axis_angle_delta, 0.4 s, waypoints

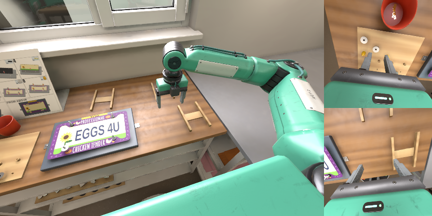R 500 -166 117, 0 -1 -100, 0 -100 1, 92. L 522 594 81, 1 -1 -100, -5 -100 1, 37. Base. Head -16 48. Camera 130 -20 524, 64 -19 -75, -28 -96 0

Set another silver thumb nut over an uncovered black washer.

right position: 0.0 0.0 0.0
left position: 0.3 0.9 -3.0; rotation: 0.12 -0.03 0.99 2.8
base: 0.0 0.0 0.0
head: -0.1 0.0
